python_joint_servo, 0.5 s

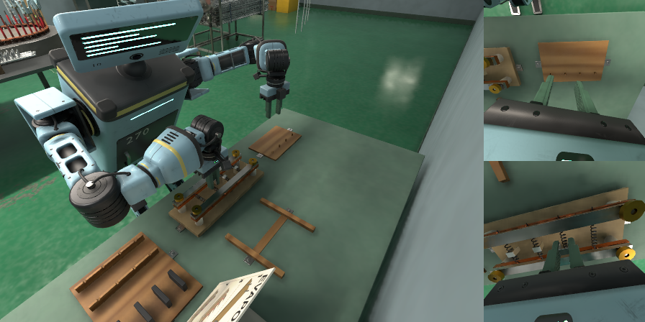R joints 116 15 -84 106 87 -96 91, 428 -6 75, -1 0 -100, -1 -100 0, 16. L joints 134 77 -89 121 100 -101 -150, 409 375 154, 0 0 -100, 26 97 0, 41. Torso joints 352. Base. Camera 881 -410 674, -48 59 -65, 79 62 -2
right.servo_j([2.030, 0.268, -1.461, 1.852, 1.526, -1.680, 1.583])
right.gripper.move(0.016)
left.servo_j([2.341, 1.335, -1.545, 2.113, 1.746, -1.757, -2.609])
left.gripper.move(0.041)
torso.move(0.352)
base.move(0.000, 0.000, 0.000)

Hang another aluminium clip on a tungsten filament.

right.servo_j([1.987, 0.271, -1.493, 1.867, 1.476, -1.650, 1.592])
right.gripper.move(0.014)
